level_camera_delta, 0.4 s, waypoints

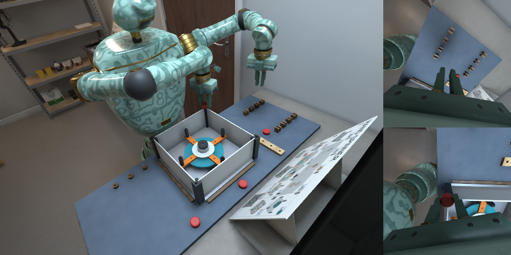R -4 496 734, 0 100 -1, 80 0 -60, 31. L 245 452 787, 0 100 0, 85 0 -53, 12. Base. Camera 1452, -9 65 76, 99 13 0

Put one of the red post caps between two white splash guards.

R500501500500499500510 L500500500
